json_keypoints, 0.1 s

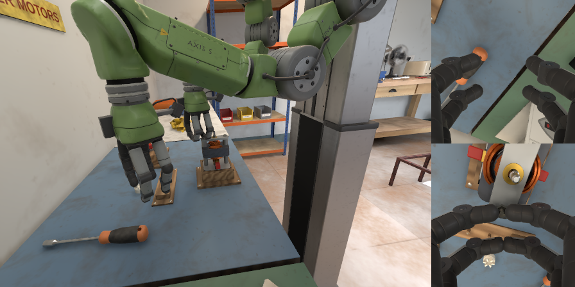R 313 21 963, 0 1 -100, -34 94 1, 5, tips 19 -11 130, 18 10 130, -18 6 130, -18 -7 130. L 411 274 981, 0 -1 -100, -54 84 0, 45, tips 18 30 146, 18 -31 147, -18 -30 146, -18 30 147. Base. Camera 311 593 1174, -8 -93 -37, -99 11 -6
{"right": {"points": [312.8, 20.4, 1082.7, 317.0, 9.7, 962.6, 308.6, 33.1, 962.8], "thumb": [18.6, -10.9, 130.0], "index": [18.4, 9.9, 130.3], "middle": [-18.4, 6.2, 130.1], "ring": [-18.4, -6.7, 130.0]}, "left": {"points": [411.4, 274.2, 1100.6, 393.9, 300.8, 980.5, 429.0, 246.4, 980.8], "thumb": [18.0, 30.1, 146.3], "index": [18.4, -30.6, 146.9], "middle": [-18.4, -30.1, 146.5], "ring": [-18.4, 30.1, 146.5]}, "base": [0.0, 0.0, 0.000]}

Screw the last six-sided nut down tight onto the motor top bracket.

{"right": {"points": [312.8, 20.4, 1079.4, 316.1, 11.9, 959.3, 309.4, 30.7, 959.4], "thumb": [18.6, -5.5, 128.1], "index": [18.4, 3.2, 126.4], "middle": [-18.4, 1.0, 126.7], "ring": [-18.4, -1.5, 126.7]}, "left": {"points": [411.4, 274.0, 1100.6, 394.0, 300.6, 980.5, 429.0, 246.4, 980.7], "thumb": [18.0, 29.3, 146.7], "index": [18.4, -29.9, 146.8], "middle": [-18.4, -29.4, 146.8], "ring": [-18.4, 30.2, 146.5]}, "base": [0.1, 0.1, 0.000]}
